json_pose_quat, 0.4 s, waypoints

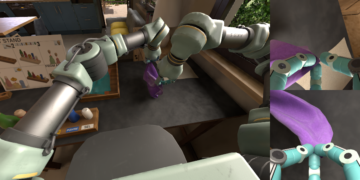R 414 -194 159, 29 4 -96, -96 -1 -29, 2, tips 0 -11 146, 8 2 146, -8 3 146. L 630 -205 143, 51 -13 -85, 86 7 51, 7, tips 0 17 147, 8 -3 146, -8 -3 146. Base. Head -10 48. Camera 104 -16 480, 65 -11 -75, -17 -98 0
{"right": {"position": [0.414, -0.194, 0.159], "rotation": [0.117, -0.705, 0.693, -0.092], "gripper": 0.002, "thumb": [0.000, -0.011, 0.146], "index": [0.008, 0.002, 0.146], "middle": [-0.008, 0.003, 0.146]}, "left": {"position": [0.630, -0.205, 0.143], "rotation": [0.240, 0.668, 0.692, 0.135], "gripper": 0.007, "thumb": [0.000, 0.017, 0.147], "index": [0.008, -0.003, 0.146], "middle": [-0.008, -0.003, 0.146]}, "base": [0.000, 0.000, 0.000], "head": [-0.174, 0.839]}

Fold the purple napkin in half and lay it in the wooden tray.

{"right": {"position": [0.411, -0.211, 0.193], "rotation": [0.123, -0.706, 0.692, -0.087], "gripper": 0.000, "index": [0.003, 0.001, 0.144], "middle": [-0.003, 0.002, 0.144]}, "left": {"position": [0.627, -0.210, 0.153], "rotation": [0.242, 0.667, 0.692, 0.131], "gripper": 0.000, "thumb": [0.000, 0.017, 0.146], "index": [0.004, -0.002, 0.145], "middle": [-0.004, -0.002, 0.144]}, "head": [-0.176, 0.839]}
